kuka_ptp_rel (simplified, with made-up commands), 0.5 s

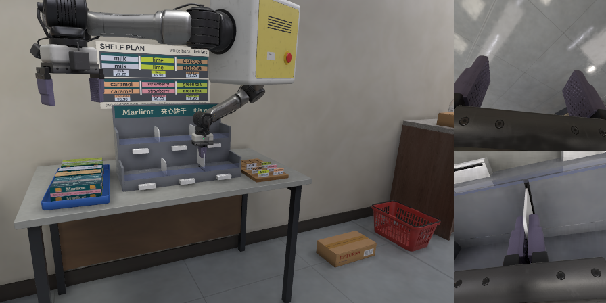R joints 49 36 -97 103 -131 70 -75, 372 -144 127, 0 0 -100, 46 89 0, 2. L joints 91 33 91 124 90 88 23, 48 622 464, 0 0 -100, 0 -100 0, 94. Torso joints 566. Base. Camera -615 951 529, 59 -77 -25, -79 -61 3

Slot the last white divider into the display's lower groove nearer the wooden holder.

R: PTP_REL {A1 -1.50, A2 -1.06, A3 -0.55, A4 -2.82, A5 -1.18, A6 -1.94, A7 -0.43}
R: GRIP(0.3)
